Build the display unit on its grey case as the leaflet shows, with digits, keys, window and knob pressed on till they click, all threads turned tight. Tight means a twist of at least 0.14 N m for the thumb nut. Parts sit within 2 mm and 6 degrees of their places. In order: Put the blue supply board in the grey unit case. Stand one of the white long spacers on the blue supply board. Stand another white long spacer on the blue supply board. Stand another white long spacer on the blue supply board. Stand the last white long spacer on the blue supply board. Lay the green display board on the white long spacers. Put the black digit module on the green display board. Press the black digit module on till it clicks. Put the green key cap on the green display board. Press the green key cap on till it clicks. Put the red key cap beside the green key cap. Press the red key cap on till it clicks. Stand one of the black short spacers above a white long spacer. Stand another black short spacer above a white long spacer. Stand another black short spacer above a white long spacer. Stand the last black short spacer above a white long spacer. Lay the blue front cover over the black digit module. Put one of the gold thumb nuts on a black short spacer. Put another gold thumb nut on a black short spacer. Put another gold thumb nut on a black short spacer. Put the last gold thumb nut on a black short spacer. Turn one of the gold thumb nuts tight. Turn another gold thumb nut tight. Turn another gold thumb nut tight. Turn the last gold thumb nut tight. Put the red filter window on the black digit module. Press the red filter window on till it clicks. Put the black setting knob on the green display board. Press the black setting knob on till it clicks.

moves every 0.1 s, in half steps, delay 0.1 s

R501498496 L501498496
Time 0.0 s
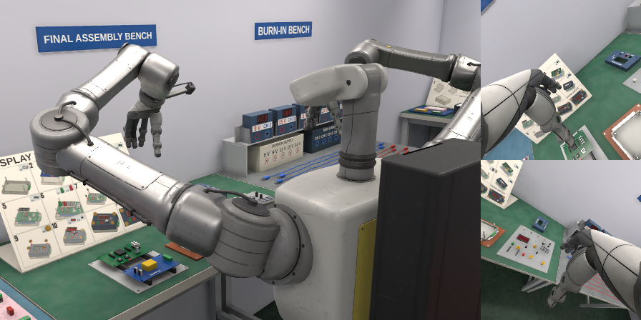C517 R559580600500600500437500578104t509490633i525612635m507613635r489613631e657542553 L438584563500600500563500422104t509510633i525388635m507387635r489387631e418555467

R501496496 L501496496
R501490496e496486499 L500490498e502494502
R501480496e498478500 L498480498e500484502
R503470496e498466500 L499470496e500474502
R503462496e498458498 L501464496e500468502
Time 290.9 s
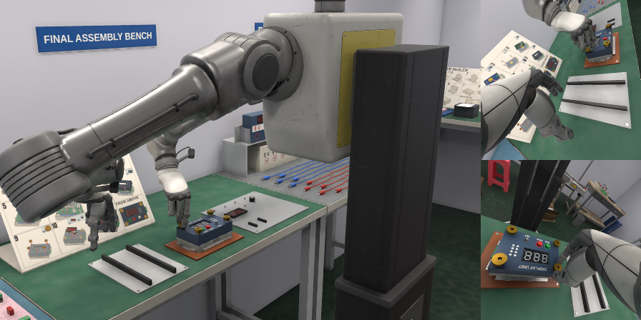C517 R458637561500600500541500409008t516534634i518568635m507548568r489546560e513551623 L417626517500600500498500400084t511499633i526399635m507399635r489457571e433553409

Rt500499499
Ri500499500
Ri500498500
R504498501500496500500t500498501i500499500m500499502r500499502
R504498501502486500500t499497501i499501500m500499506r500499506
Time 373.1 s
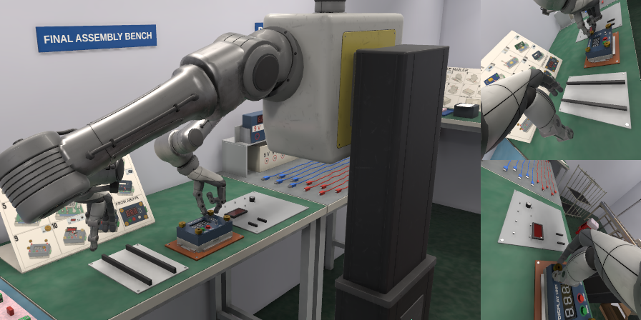C517 R477636582500600499593500536007t516534635i517568636m507547580r489543571e509545622 L417626517500600500498500400084t511499633i526399635m507399635r489457571e433553409

R504498501502566500500t501510497i501493498m500500498r500501498e516510513
R502498500500596500500t502516495i502489496m500500496r500500497
R502498500500610500500t502516495i502488496r500500497
R502498500498614502500t501516495i501488496m500500497r500500497e556516544
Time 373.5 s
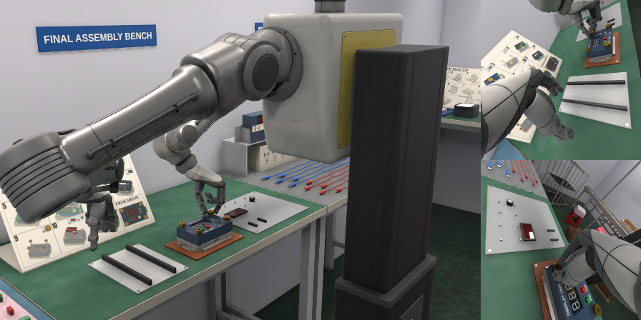C517 R476636582500600500599500489004t516536634i517566635m507547578r489543569e515548626 L417626517500600500498500400084t511499633i526399635m507399635r489457571e433553409

R504498501498614502500t501515496m500500497r500500497
R504498501498614500500t501515496m500500497r500500497
R502498500498610500500t501515496m500500497r500501497e583512550
R502498500500606502500t501515495i502488496m500500497r500501497
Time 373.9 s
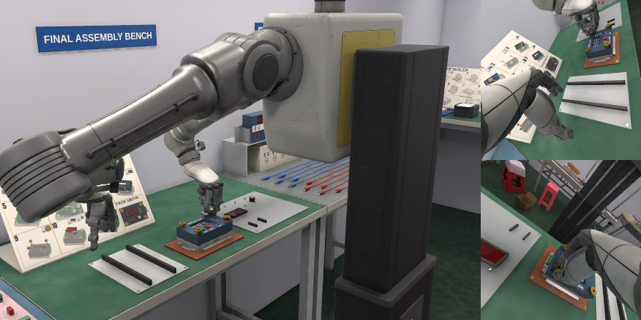C517 R477636582500600500569500427004t516536634i517565635m507547574r489543566e526550634 L417626517500600500498500400084t511499633i526399635m507399635r489457571e433553409

R502498498500590502500t501515495m500500497r500501497
R504498499498568502500t501511497i502490497
R502498498498528502500t500504499i500497499m500500501r500500501
R502498498498486502500t500499500i499500500m500500502
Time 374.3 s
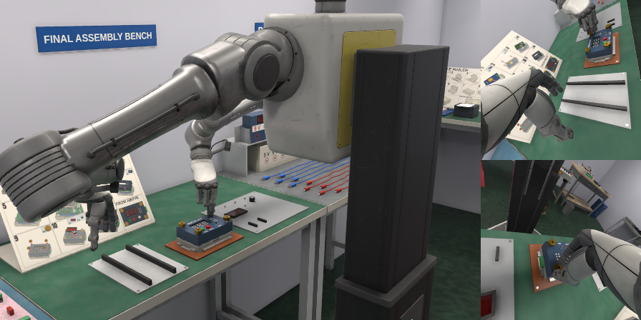C517 R477636582501600500509500400004t516536635i517566635m507547571r489545562e542551642 L417626517500600500498500400084t511499633i526399635m507399635r489457571e433553408

R502498498500442502500i500501500e447494477
R502496500500410500500i500501500
R502496500500392500500t500500499i500501500
R502498498500384500500t500498500i500502500e406488444
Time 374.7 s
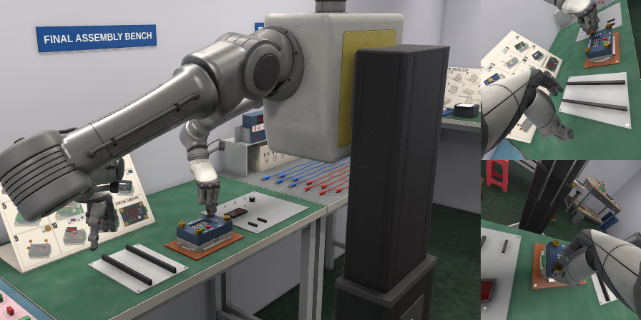C517 R477636582500600500543500410007t516534635i517568635m507547573r489545564e533550638 L417626517500600500498500400084t511499633i526399635m507399635r489457571e433553409

R504498499502382500500t500497500i500503500
R504498501502380500500i500501500
R504498501502380500500t500497500m500500502r500499503e430482446
R502500500504386501500t500503500m500500507r500499508
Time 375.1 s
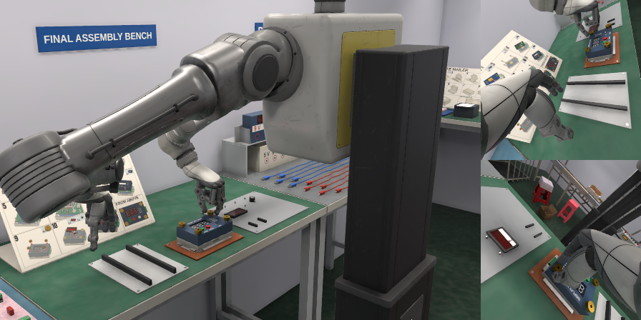C517 R477636582499600499595500470011t515532634i517570635m507547573r489545564e517548628 L417626517500600500498500400084t511499633i526399635m507399635r489457571e433553409

R502500500504406501500t501506500i500496500
R504500499502434500500i500495500
R504498501502478500500t500501500i500495500
R504498501502522500500t500504499i500498499
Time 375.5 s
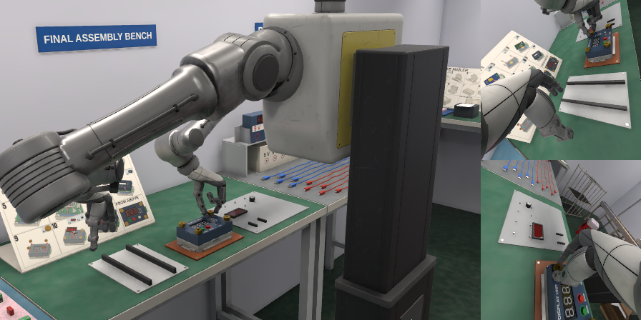C517 R477636582500600499593501536007t516534635i517568636m507547580r489544571e509545622 L417626516500600500498500400084t511499633i526399635m507399635r489457571e433553409

R504498501500566500500t501510497i501493498m500500499r500500498
R502498500500596500500t502516495i502489496m500500496r500500497e532516526
R502498500500610500500t502516495i502488496r500500497
R502498500498614500500t502516495i502488496m500500497r500500497
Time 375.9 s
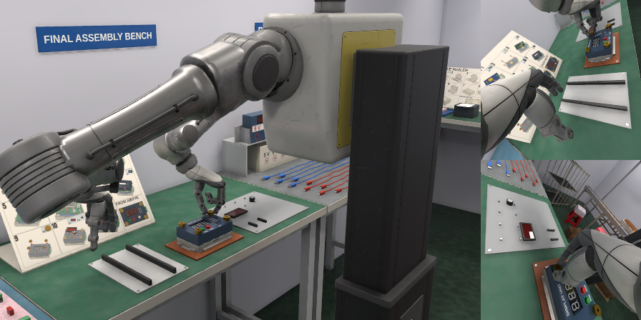C517 R477636582500600500600500499005t516535634i517565635m507547578r489544570e512547624 L417626517500600500498500400084t511499633i526399635m507399635r489457571e433553409

R504498501498614500500t501515495m500500497r500500497e569514550
R504498501498612500500t501515495m500500497r500500497
R502498500500612502500t501515495m500500497r500501497
R502498500500606502500t501515495m500500497r500501497e589506549
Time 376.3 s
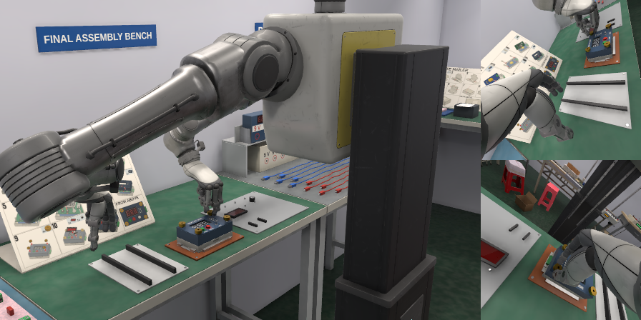C517 R476636582501600501561500421004t516536634i518565635m507548573r489544565e530551637 L417626517500600500498500400084t511499633i526399635m507399635r489457571e433553409

R504498501498590502500t501515496m500500497r500501497
R504498501498570502500t501515496m500500497r500501497
R504498501498542502500t501515496m500500497
Rt501515495m500501498r500501498
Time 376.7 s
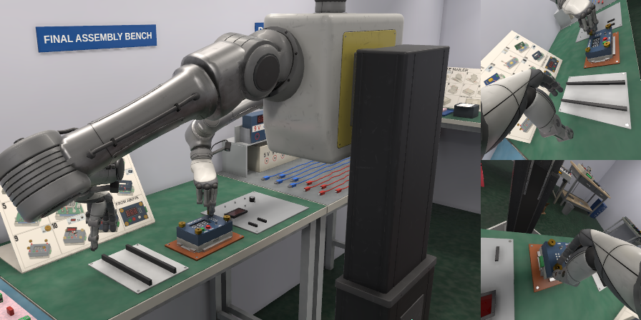C517 R476636582501600501508500400004t516536634i518565635m507548570r489545561e543551643 L417626517500600500498500400084t511499633i526399635m507399635r489457571e433553408

R502498498t501514495i501487496r500501499
Rt501514495m500501499
R502498498500498500500t501511497i501490497
R504498499500488500500t500504499i501497499
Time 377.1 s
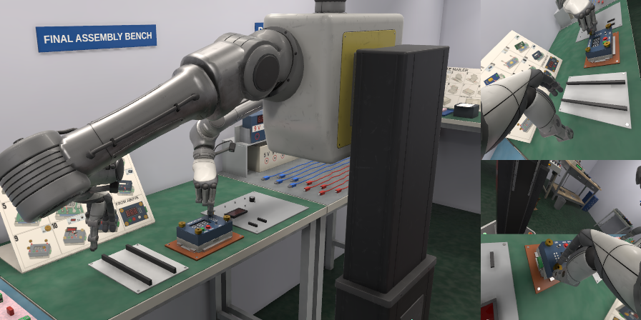C517 R476636582500600500505500400005t516536634i517566635m507549568r489546560e543551643 L417626517500600500498500400084t511499633i526399635m507399635r489457571e433553409

R502498498500470500500t500500501i501500500m500499501
R502498500500438500500t500500499i501501500
R502496500500410500500t500500499i500501500e419488462
R502496498500392500500i500501500
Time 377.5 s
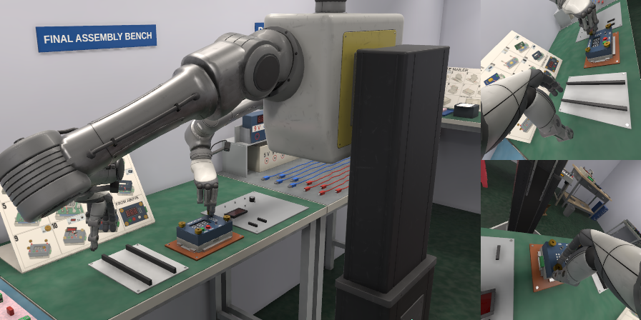C517 R477636582500600500535500406008t516534634i518568636m507548568r489546560e533551638 L417626517500600500498500400084t511499633i526399635m507399635r489457571e433553409

R502496498502384500500t500498500i500502500
R504498501502382500500t500497500i500503499e411488441
R504498501502382500500i500501500
R504500501502382500500t500498500m500500504r500498504
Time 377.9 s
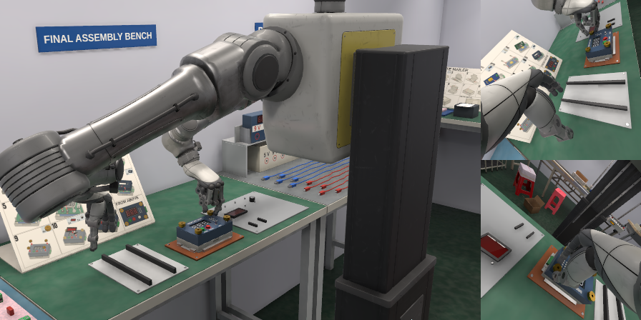C517 R477636582499600499588500452010t516532634i518570635m507548568r489546560e520549630 L416626517500600500498500400084t511499633i526399635m507399635r489457571e433553409

R504500501502386500500t500502500i499501500m499499512r500497511e443480454
R502500502504406501500t501505500i499498500
R502500500504434501500i500496500
R504500501502480500500t501504500i500496500
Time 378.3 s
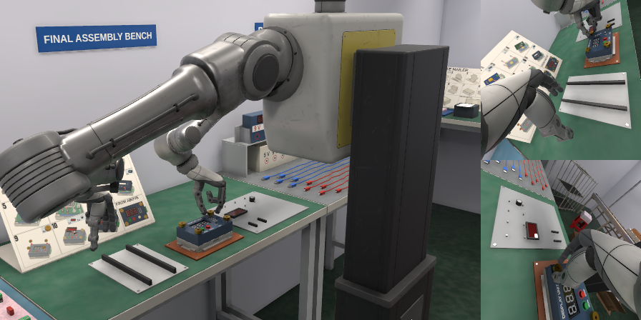C517 R477636582500600499596501526009t516533634i517570635m507546579r489543569e510545622 L417626517500600500498500400084t511499633i526399635m507399635r489457571e433553409

R504498501502522500500t500499500i500495500
R504498503500564500500t500503499i500497499
R502498500500594500500t501509498i501493498m500500498r500500498
R502498500500612500500t501514496i501489496m500500496r500500497e545518536
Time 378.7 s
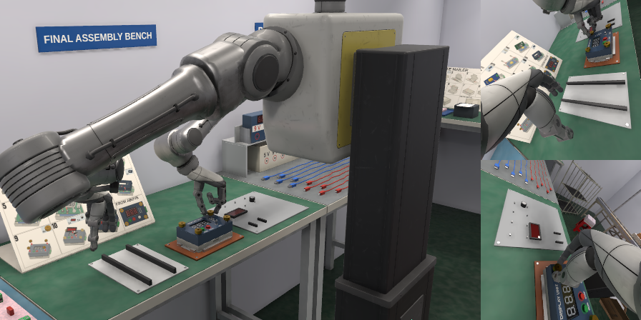C517 R477636582500600500598500518007t516533634i517566636m506547580r489543571e510546623 L417626517500600500498500400084t511499633i526399635m507399635r489457571e433553409

R502498500498614500500t501514496i501488496r500500497
R502498500498614502500t501515496i502488496m500500497r500500497
R502498500498614502500t501514496m500500497r500500497e579514552
R502498500498612500500t501514496m500500497r500501497
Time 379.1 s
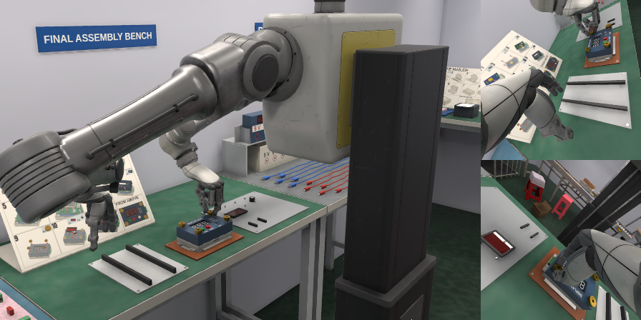C517 R477636582500600500582500443004t516536634i517565635m506547576r489543567e522550631 L417626517500600500498500400084t511499633i526399635m507399635r489457571e433553409

R502498500498608500500t501514496m500500497r500501497
R502498500500592502500t501514496m500500497r500501497e579506539
R502498500500568502500t501510497i501490497
R502498500498526502500t500503499i500497499m500500501r500500501
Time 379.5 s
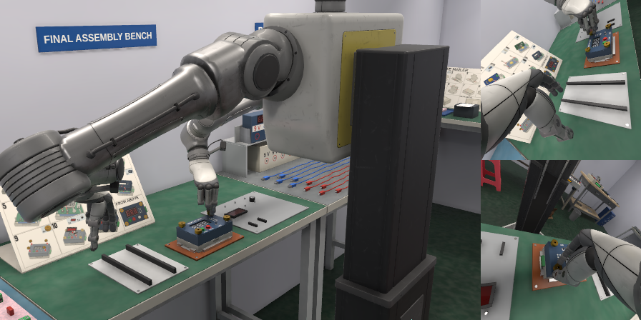C517 R476636582501600501517501401004t516536634i517565635m507547572r489545563e541551642 L417626517500600500498500400084t511499633i526399635m507399635r489457571e433553408

R502498500498486502500t500499500i500501500m500500502
R502498500500442502500
R502496498500410502500t500499500e419492462
R502496498500392500500t500499500i500500499
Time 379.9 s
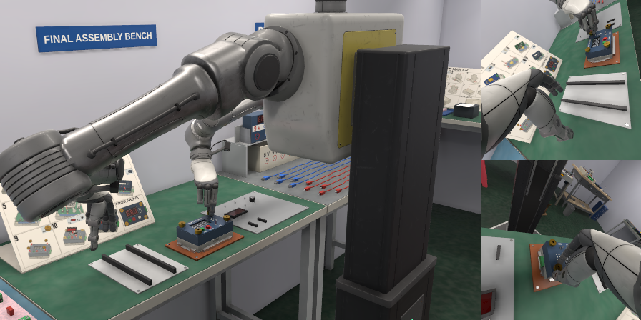C517 R477637582500600500527500404007t516534634i517567635m507547574r489545564e538551640 L417626517500600500498500400084t511499633i526399635m507399635r489457571e433553409

R502496500502386498500t500498500i500502500
R504498501502382498500t500498500i500502500e411486441
R504498501502382500500
R504500499502380500500t500499500m500500502r500499502e434480448
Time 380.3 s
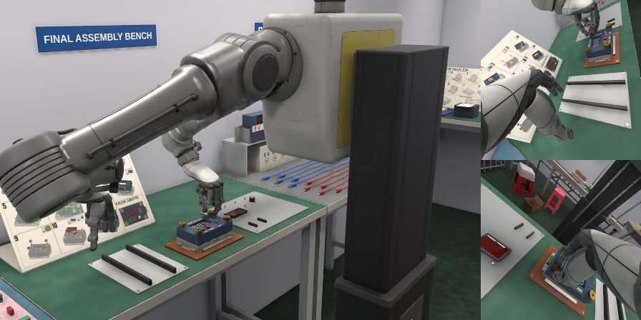C517 R477636582500600499592500460010t515532634i517569635m507547574r489545564e517548628 L417626517500600500498500400084t511499633i526399635m507399635r489457571e433553409

R504500499502384500500t500502500i499500500m500500506r500499507
R502500500502406500500t501505500i499497500m500500506
R502500500502434500500t501505500
R504498501502478500500t500501500i500496500
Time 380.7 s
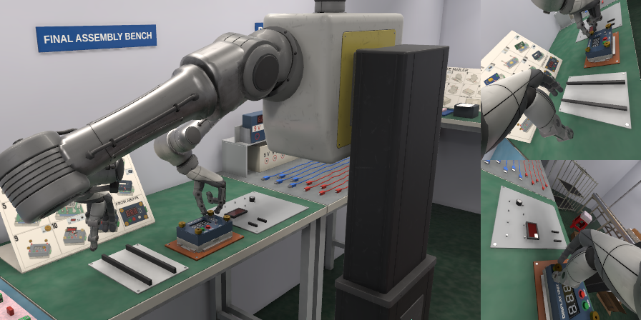C517 R477636582500600499597500526009t516533634i517569635m507547579r489543570e510546622 L417626516500600500498500400084t511499633i526399635m507399635r489457571e433553409

R504498501502522500500t500501500i500499500
R504498501502566500500t501507498i501495499m500500499r500500499e516510513
R502500500500596500500t501513496i501490497m500500496r500500497
R502498500498610500500t502516495i502488496
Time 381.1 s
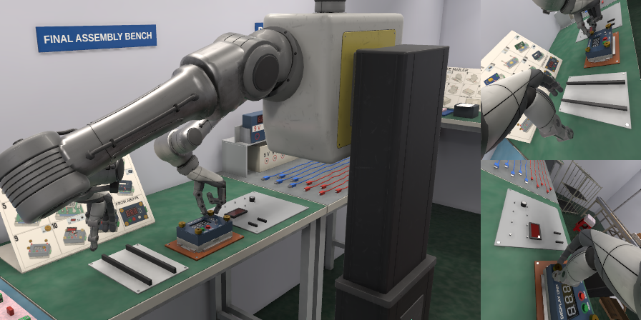C517 R477636582500600500598500518006t516534635i517567635m507547580r489544571e511546623 L417626517500600500498500400084t511499633i526399635m507399635r489457571e433553409

R502498502498612500500t501515496i502488496m500500497r500500497e558516544
R504498501500612500500t501515496i502487496m500500497r500500497
R502496500500614500500t501515496m500500497r500500497
R504498501498612502500t502515495m500500497r500501497e587510553
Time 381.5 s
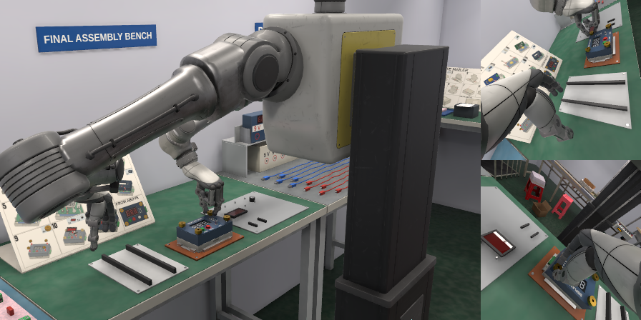C517 R476637582500600501582500443004t516536634i517566635m507548575r489544567e522549631 L417626517500600500498500400084t511499633i526399635m507399635r489457571e433553409

R504498501498608502500t502515495i502488496m500500497r500501497
R504498501498592502500t501515495m500500497r500501497
R502498500498568502500t501511497i501490497
R502498498498526502500t500504499i500497499m500500501r500500501
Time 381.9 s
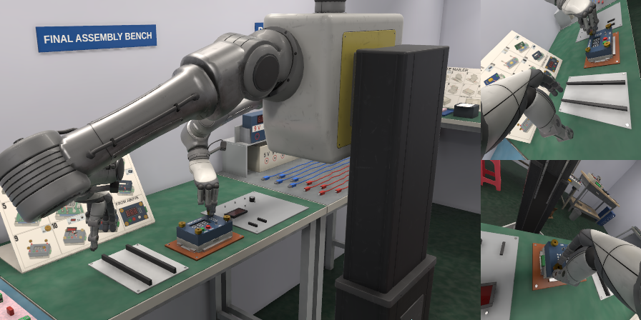C517 R476637582501600501522501403004t516536634i517566635m507548572r489545563e538551641 L417626517500600500498500400084t511499633i526399635m507399635r489457571e433553408

R502498498498486502500t500499500i500501500m500500502
R502498498500442502500
R502496498500410500500i500501500e419490462
R502496498502392500500t500499500
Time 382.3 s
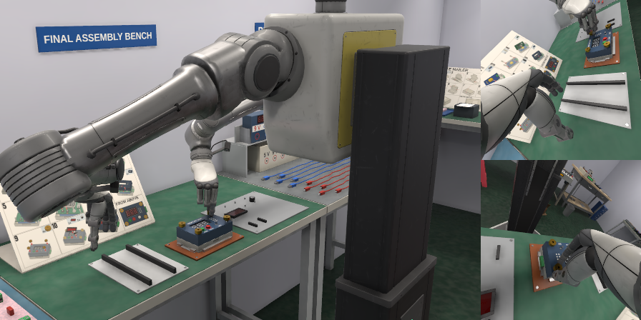C517 R477637582500600500527500404007t516534635i517567635m507548573r489545564e538552640 L417626517500600500498500400084t511499633i526399635m507399635r489457571e433553409

R502496498502384500500t500498500i500502500
R504498501502382500500t500497500i500503500e409486440
R504498501502382498500t500497500i500502500m500500501r500499502
R504498501502382498500m500499503r500499504
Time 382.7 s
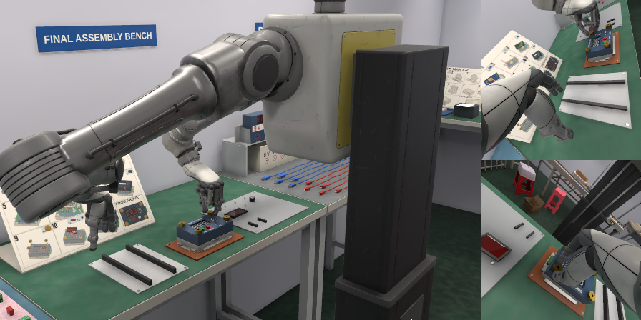C517 R477636582499600499592500460011t515532635i517570636m507548573r489545564e517548628 L417626517500600500498500400084t511499633i526399635m507399635r489457571e433553409

R502500500502384500500t501503500i500498500m500499507r500499507e443480454
R502500500502406500500t501506500i500495500
R504500501502434500500t501506500
R504498501502478500500t500501500i500495500
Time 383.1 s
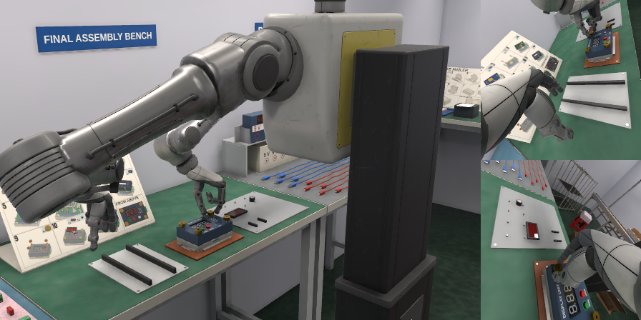C517 R477636582500600499597500526008t516533635i517568636m507546579r489543570e510545622 L417626517500600500498500400084t511499633i526399635m507399635r489457571e433553409

R504498501502520500500t500506498i500495498
R502498500502566500500t501512496i501491496m500500497r500500497
R502500500500596500500t502516494i502488495
R502498500500610500500t501515495m500500496r500500497e545518536
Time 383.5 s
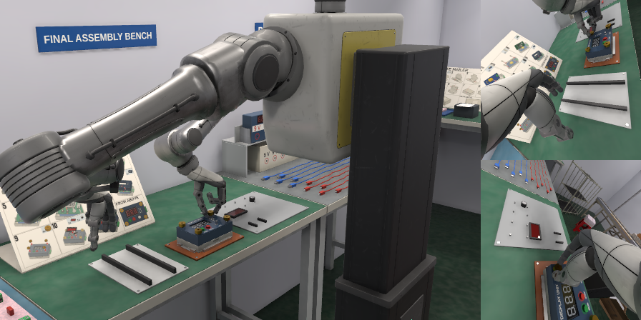C517 R477636582500600500598500518005t516535634i517565635m507547579r489543570e511546623 L417626517500600500498500400084t511499633i526399635m507399635r489457571e433553409

R502498500498614500500t501514496m500500497r500500497
R502496500498614502500t501514496m500500497r500500497
R504496501498614502500t501514496m500500497r500501497e579514552
R504498501500612500500t501514496m500500497r500501497
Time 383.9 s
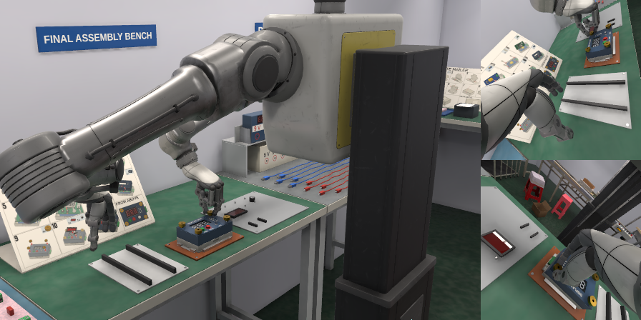C517 R476637582500600500582500443004t516536634i517565635m507547575r489544566e522550631 L417626517500600500498500400084t511499633i526399635m507399635r489457571e433553409

R502498500498606500500t501514496m500500497r500501497e586506547
R502498500498592502500t501514496m500500497r500501497
R502496500498570502500t501514496m500500497
R502498500498540502500t501514496m500501497r500501498
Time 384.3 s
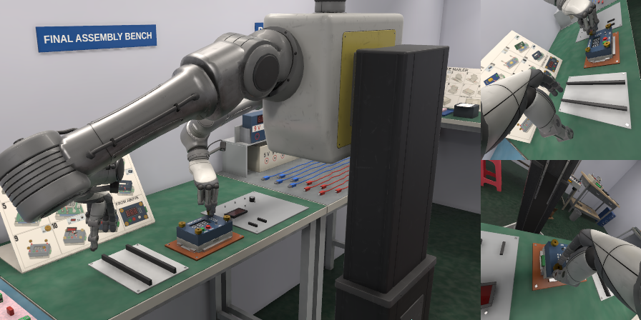C517 R476637582501600500517500401004t516536634i517565635m507547571r489545562e541552642 L417626517500600500498500400084t511499633i526399635m507399635r489457571e433553408

R502498500500516502500t501514496r500501499
R502498498500504502500t501514496r500501499
Rt501513496
R504498499500498502500t500510497i501491498
